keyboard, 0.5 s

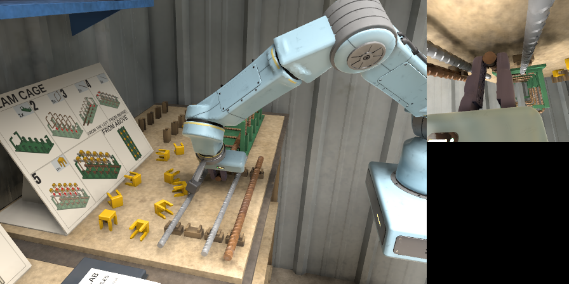R 8 420 782, 13 87 48, -97 0 26, 15. Base. Camera 468, 0 39 92, 100 0 0

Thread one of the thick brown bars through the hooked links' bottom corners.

> d11 r5 w48 x15
